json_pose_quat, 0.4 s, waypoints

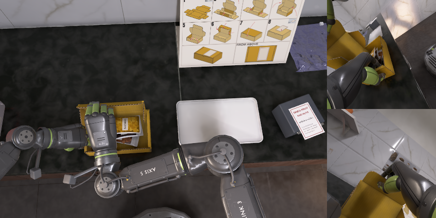R 543 137 1079, 85 9 -53, 52 5 85, 0, tips 15 41 123, 17 56 125, 6 44 69, -9 40 61, -21 40 55. L 478 208 893, 3 -18 -98, -9 98 -18, 0, tips 15 -40 123, 16 -58 124, 6 -46 63, -10 -42 56, -22 -42 51. Base. Camera 253 -22 1842, 33 -4 -94, -11 -99 1
{"right": {"position": [0.543, 0.137, 1.079], "rotation": [0.326, 0.586, 0.648, 0.361], "gripper": 0.000, "thumb": [0.015, 0.041, 0.123], "index": [0.017, 0.056, 0.125], "middle": [0.006, 0.044, 0.069], "ring": [-0.009, 0.040, 0.061], "little": [-0.021, 0.040, 0.055]}, "left": {"position": [0.478, 0.208, 0.893], "rotation": [0.010, -0.048, 0.995, -0.089], "gripper": 0.000, "thumb": [0.015, -0.040, 0.123], "index": [0.016, -0.058, 0.124], "middle": [0.006, -0.046, 0.063], "ring": [-0.010, -0.042, 0.056], "little": [-0.022, -0.042, 0.051]}, "base": [0.000, 0.000, 0.000]}

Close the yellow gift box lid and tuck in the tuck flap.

{"right": {"position": [0.527, 0.137, 1.048], "rotation": [0.397, 0.542, 0.597, 0.439], "gripper": 0.001, "thumb": [0.017, 0.053, 0.119], "index": [0.019, 0.040, 0.119], "middle": [0.006, 0.044, 0.064], "ring": [-0.009, 0.041, 0.057], "little": [-0.021, 0.040, 0.053]}, "left": {"position": [0.477, 0.208, 0.886], "rotation": [0.008, -0.047, 0.995, -0.087], "thumb": [0.020, -0.073, 0.105], "index": [0.023, -0.026, 0.106], "middle": [0.006, -0.045, 0.064], "ring": [-0.010, -0.043, 0.056], "little": [-0.021, -0.041, 0.051]}}
